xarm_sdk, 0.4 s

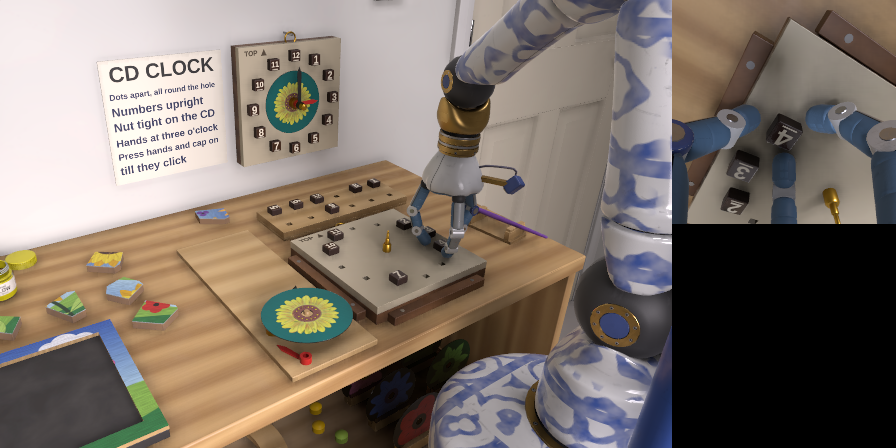R 384 -59 46, 0 4 -100, -1 100 4, 37, tips 0 -27 146, 23 13 147, -23 13 147. Base. Camera -166 559 489, 71 -53 -46, -58 -81 3
arm.set_servo_cartesian([384.1, -58.5, 45.5, 177.6, 0.1, -179.4])
arm.set_gripper_position(221)
arm.move_thumb(0.0, -27.2, 146.3)
arm.move_index(22.5, 12.8, 146.7)
arm.move_middle(-22.7, 13.1, 146.8)
base.move(0.0, 0.0, 0.0)

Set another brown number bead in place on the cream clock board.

arm.set_servo_cartesian([386.0, -58.4, 61.6, 177.6, 0.1, -179.4])
arm.set_gripper_position(238)
arm.move_thumb(0.0, -30.9, 147.2)
arm.move_index(22.8, 12.8, 146.5)
arm.move_middle(-23.1, 12.9, 146.6)
base.move(0.0, 0.1, 0.0)
